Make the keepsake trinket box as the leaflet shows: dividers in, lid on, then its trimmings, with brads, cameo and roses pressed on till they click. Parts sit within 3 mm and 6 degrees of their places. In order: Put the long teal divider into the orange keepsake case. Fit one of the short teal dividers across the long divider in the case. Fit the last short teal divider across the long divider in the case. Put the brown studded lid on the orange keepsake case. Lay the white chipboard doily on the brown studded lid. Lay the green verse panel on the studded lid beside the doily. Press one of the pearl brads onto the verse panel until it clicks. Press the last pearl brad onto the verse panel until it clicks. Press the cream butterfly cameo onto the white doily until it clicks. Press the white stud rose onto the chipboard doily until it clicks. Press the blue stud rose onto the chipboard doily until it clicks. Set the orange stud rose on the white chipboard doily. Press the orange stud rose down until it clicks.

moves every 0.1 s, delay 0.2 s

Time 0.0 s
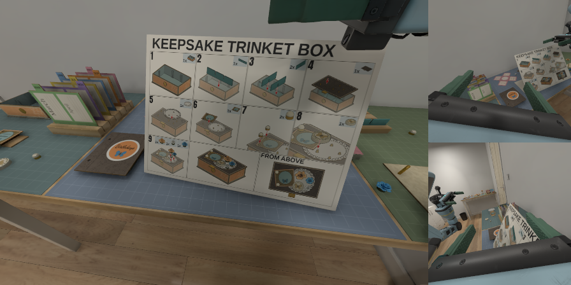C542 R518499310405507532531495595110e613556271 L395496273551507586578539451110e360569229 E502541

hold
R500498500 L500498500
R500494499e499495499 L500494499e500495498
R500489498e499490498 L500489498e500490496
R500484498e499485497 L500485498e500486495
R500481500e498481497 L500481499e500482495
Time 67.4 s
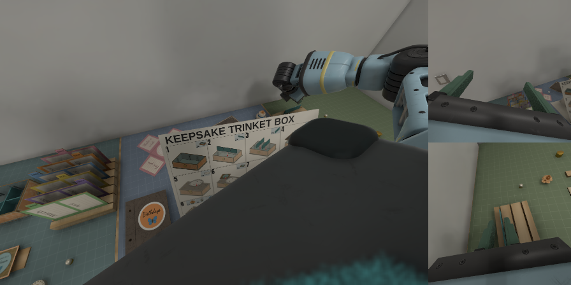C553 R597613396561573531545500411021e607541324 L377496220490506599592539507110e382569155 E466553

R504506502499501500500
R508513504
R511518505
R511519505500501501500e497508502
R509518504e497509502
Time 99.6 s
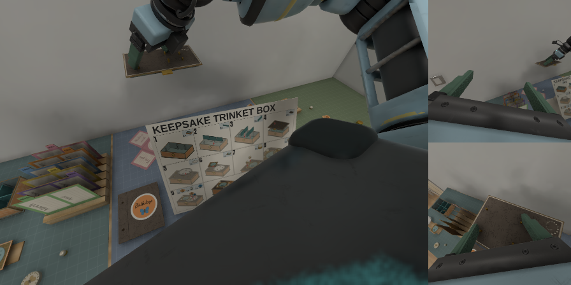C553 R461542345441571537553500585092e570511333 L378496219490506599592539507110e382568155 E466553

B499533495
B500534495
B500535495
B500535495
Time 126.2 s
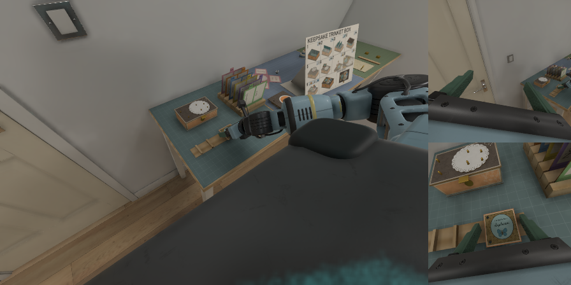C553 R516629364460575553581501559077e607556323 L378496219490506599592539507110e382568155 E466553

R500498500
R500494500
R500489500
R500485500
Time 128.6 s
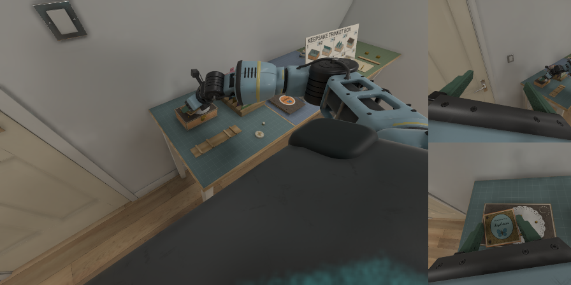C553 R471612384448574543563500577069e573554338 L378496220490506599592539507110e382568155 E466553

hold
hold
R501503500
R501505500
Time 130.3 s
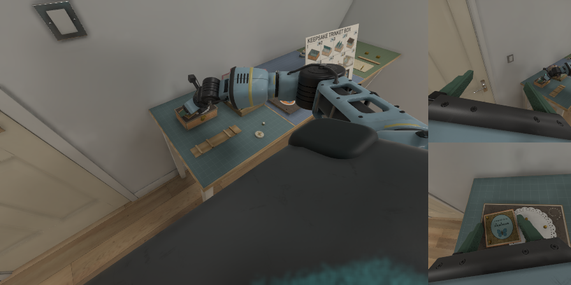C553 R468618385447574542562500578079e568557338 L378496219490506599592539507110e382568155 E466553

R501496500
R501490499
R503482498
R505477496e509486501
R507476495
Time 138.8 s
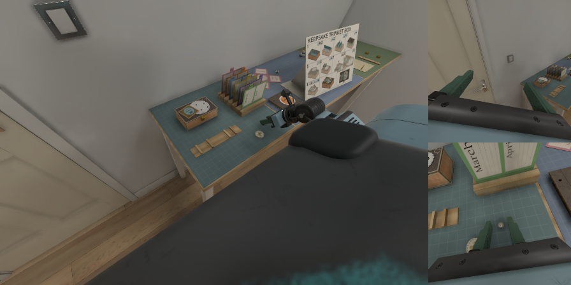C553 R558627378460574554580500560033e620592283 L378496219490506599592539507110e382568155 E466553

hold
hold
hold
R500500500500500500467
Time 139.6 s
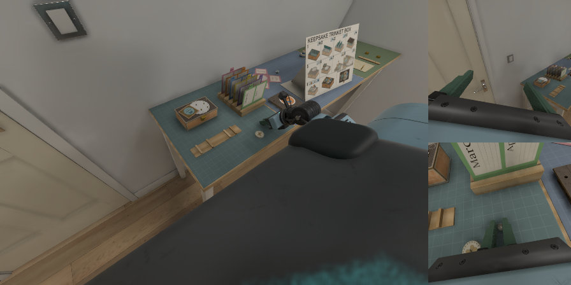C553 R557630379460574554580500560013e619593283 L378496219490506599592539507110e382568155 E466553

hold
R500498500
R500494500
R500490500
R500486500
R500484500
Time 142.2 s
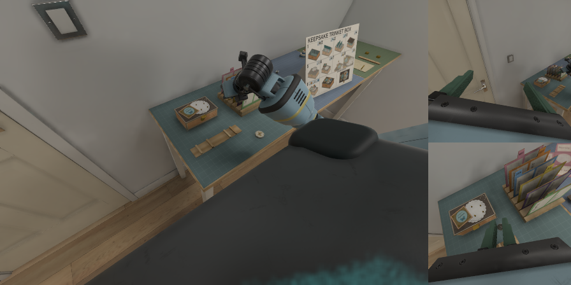C553 R512593379477575562594500534013e588591317 L378495219490506599592539507110e382568155 E466553

R449517498500489500500
R450521498500489501500
R453524498500489501500
R458526498500490500500
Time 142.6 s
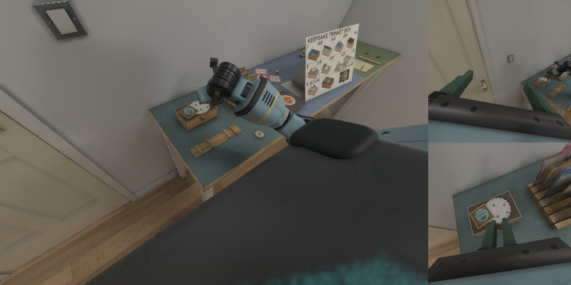C553 R489599378470575560589499545013e573591322 L378496219490506599592539507110e382568155 E466553

R465523498500492500500
R473518498500494501500
R486511499
R496504500
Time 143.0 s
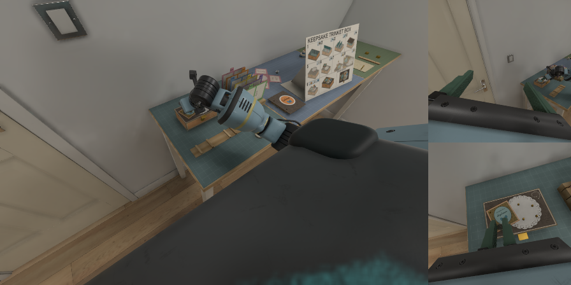C553 R472609377463575555582500557013e561594321 L378496219490506599592539507110e382568155 E466553

R500500500500499500500
hold
hold
R500502500
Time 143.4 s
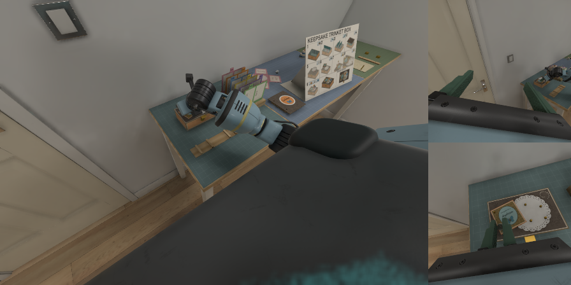C553 R469611377461574554581500559013e559595321 L378496219490506599592539507110e382568155 E466553

R501505500
R501507499
R502507499
R501506500
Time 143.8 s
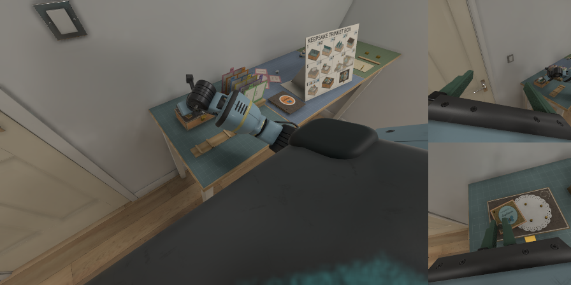C553 R469612377461574554581500559013e559595321 L378496219490506599592539507110e382568155 E466553

R501505500
hold
hold
hold
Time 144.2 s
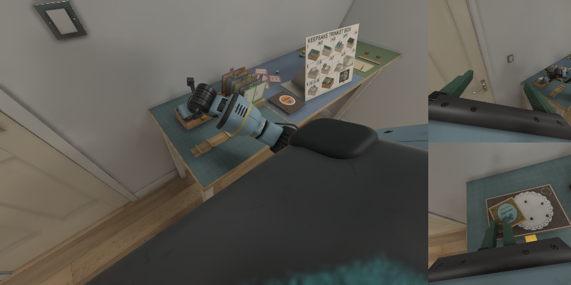C553 R470615377461575554581500559013e560596320 L378496219490506599592539507110e382568155 E466553

R500501500
R499501500
R499503500
R499504500
R500506500499500501500
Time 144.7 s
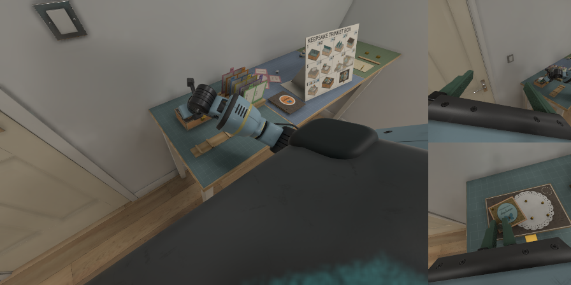C553 R470615377461574554581500559013e560596320 L378496219490506599592539507110e382568155 E466553

R500506500
R500509500
R500512500
R500516500
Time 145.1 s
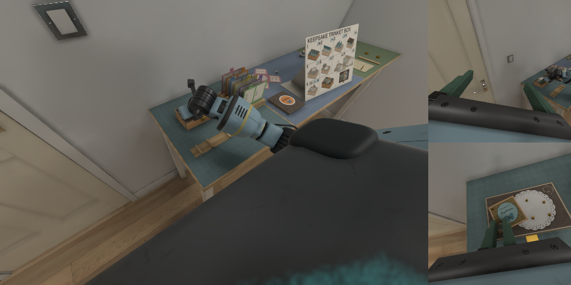C553 R469616377460574554581501559013e560597319 L378496219490506599592539507110e382568155 E466553

R500518500
R500520500
R500522501
hold
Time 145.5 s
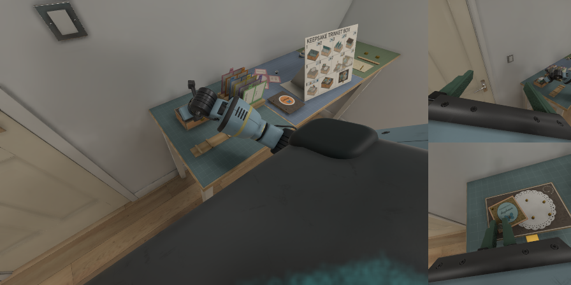C553 R469616378459572555581501559013e560597319 L378496220490506599592539507110e381569156 E466553

hold
R500518500
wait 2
R500516500
R500514500
R500511500
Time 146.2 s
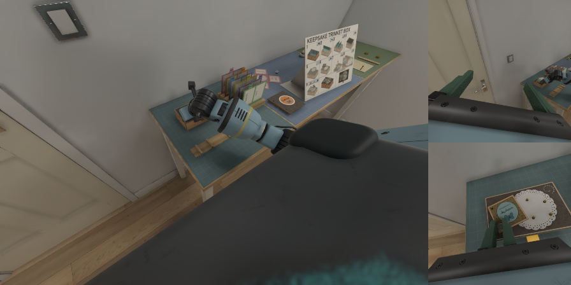C553 R469617378459572555581501559013e561598319 L378496219490506599592539507110e382569156 E466553

R500508500
R500505500498500498500
R500501499
R500499499
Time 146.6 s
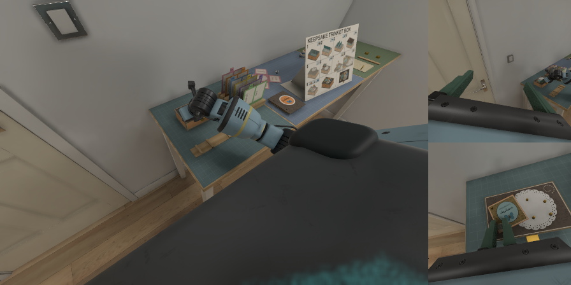C553 R469617377459573555581501559013e561597319 L378496219490506599592539507110e382568155 E466553

R500497499
hold
hold
hold
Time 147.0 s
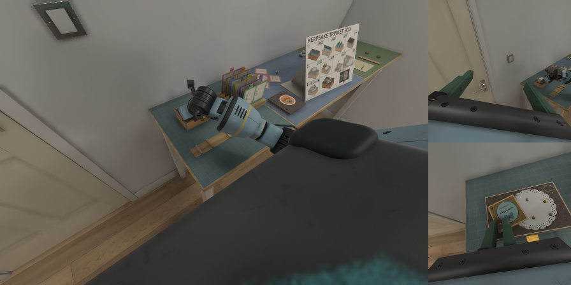C553 R470616377460575554581501559013e560597319 L378495219490506599592539507110e382568155 E466553

hold
R501501500
R501502500
R500502500
R500502500
R500502500
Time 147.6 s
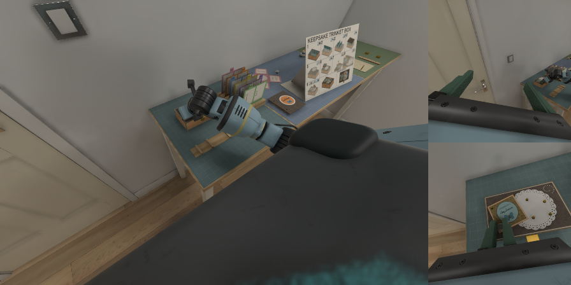C553 R470616377460575553581501559013e560597319 L378496219490506599592539507110e382568155 E466553

hold
R500501500500500500510
R500501500500500500507
hold
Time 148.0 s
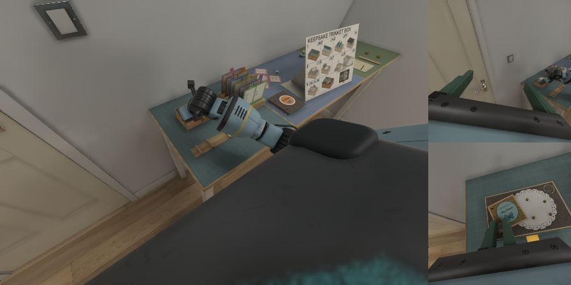C553 R470617377460574554581501559013e560597319 L378496219490506599592539507110e382568155 E466553

hold
R500500500
R500494500
R501488499
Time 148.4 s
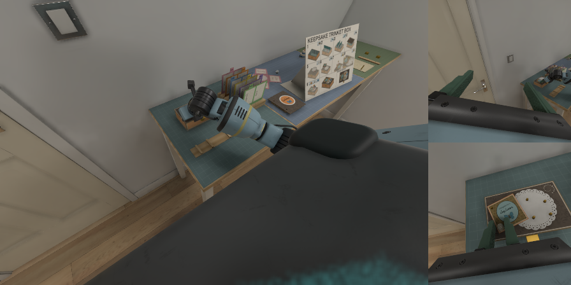C553 R470617377460574554581501559020e560597319 L378496219490506599592539507110e382568155 E466553

R502482497
R504479495
R504478494
R504481494
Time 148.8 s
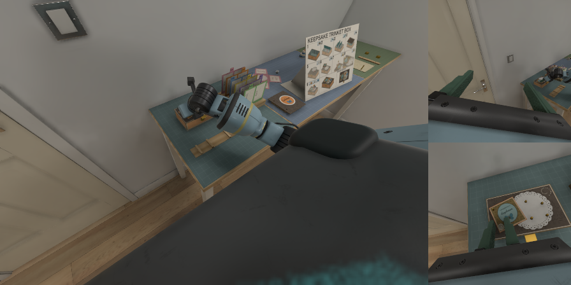C553 R470612376460574554581501559020e560596320 L378496219490506599592539507110e382568155 E466553

R503489496
hold
R500500500
hold
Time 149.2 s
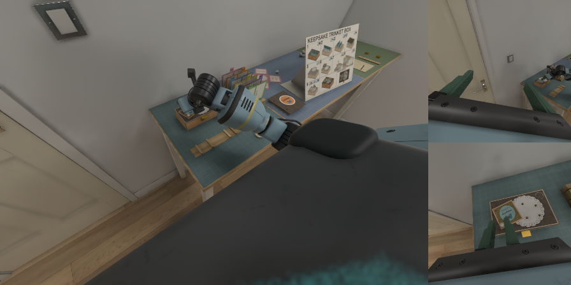C553 R472605374460574554581501559020e561594322 L378496219490506599592539507110e382568155 E466553

R501498500
R507490503500501500500
R514479506500502500500
R520470508500503500500
R524464509500503500500
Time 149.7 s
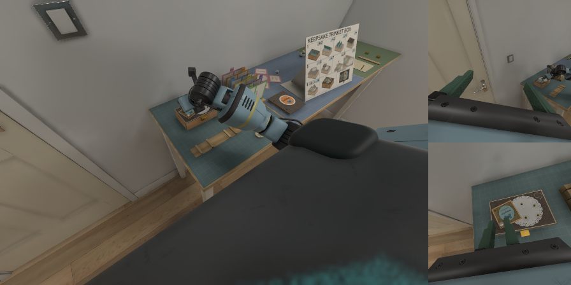C553 R473603374461574554581501558020e562593322 L378496219490506599592539507110e382568155 E466553

R526461510500503500500
R527459511500503499500
R528458512500503499500
R529459511500503500506
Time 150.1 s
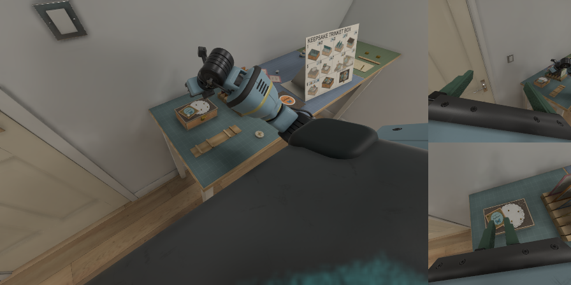C553 R483588378463574556584501555020e566587326 L378496219490506599592539507110e382568155 E466553

R531462512500504500500
R533466513500504500510e520475508
R538474515500505500500e527477504
R542483516500505500500
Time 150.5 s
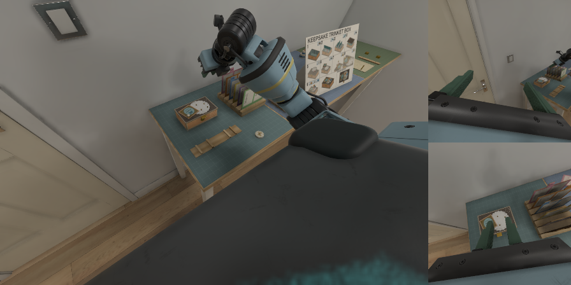C553 R496570383466574558586500551026e571578331 L378496219490506599592539507110e382568155 E466553

R545491517500506500500
R547496518500506500500
R547499518500506500500
R545500517501505500500
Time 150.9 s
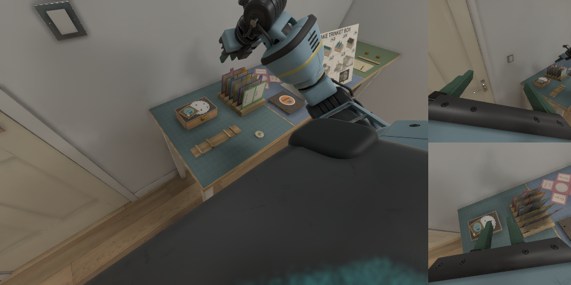C553 R513562390471574560590500544031e583570331 L378496219490506599592539507110e382569155 E466553

R538500514501504500500
R530500511500504500500
R517500506
hold
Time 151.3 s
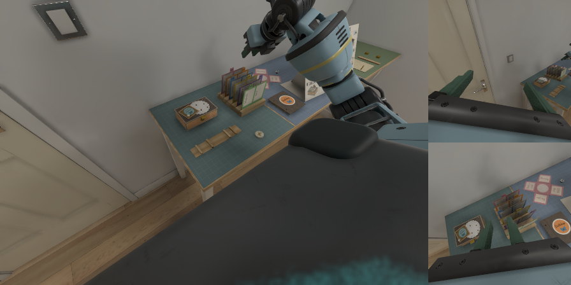C553 R532562397475574563593500537031e596568326 L378496219490506599592539507110e382569155 E466553

R500500500
hold
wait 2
B500498500
B501496500
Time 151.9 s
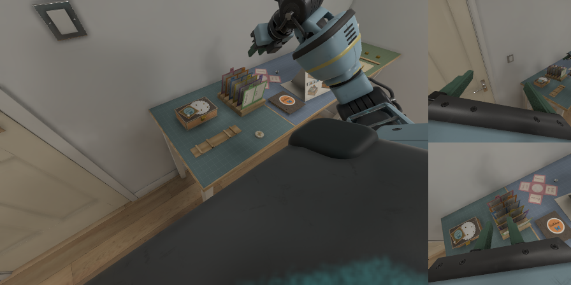C553 R537562399476574563594500535031e598567325 L378496220490506599592539507110e382568155 E466553

B501494500
B501492500
B502491500
B502489500
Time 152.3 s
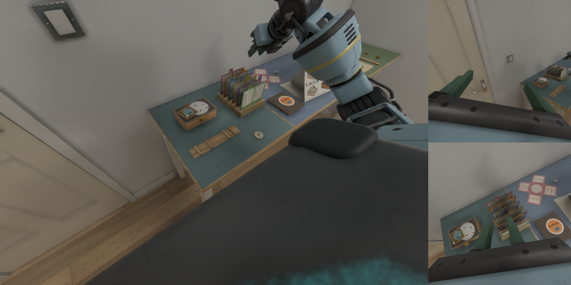C553 R537562399476574563594500535031e598567325 L378496220490506599592539507110e382568155 E466553

B502488500
B502486500
B503484500
B503483500
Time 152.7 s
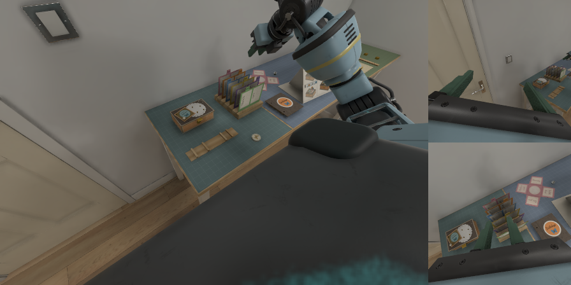C553 R537562399476574563594500535031e598567325 L378496220490506599592539507110e381569155 E466553

B503482501
B503480501
B504478500
B504477500
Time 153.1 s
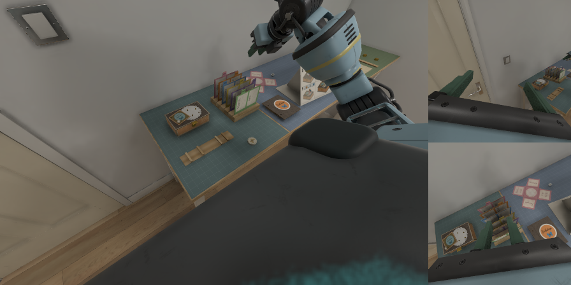C553 R537562399476574563594500535031e598567325 L378496220490506599592539507110e381569154 E466553

B504476500
B504475500
B505473500
B505472500
